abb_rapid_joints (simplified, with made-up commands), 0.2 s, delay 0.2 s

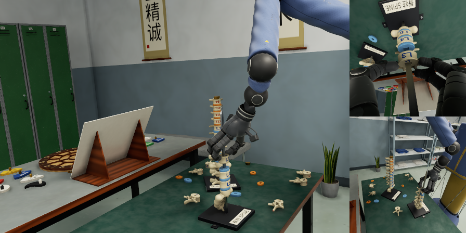R joints 122 -5 -120 123 -64 -16 138, 632 148 236, 53 1 -85, 19 97 13, 38, tips 0 -32 158, 15 32 160, -15 26 158. Torso joints 645. Base. Camera 55 1116 596, 62 -77 -18, -79 -61 -7
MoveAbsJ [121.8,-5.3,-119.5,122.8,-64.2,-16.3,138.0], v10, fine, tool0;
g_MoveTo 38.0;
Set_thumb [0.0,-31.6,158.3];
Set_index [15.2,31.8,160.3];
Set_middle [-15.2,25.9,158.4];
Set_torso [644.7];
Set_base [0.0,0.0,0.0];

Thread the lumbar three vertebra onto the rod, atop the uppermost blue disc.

MoveAbsJ [120.1,-6.1,-120.9,122.4,-63.9,-18.3,138.4], v40, fine, tool0;
g_MoveTo 23.3;
Set_thumb [0.0,-28.2,157.5];
Set_index [15.2,25.3,158.3];
Set_middle [-15.2,26.3,158.5];
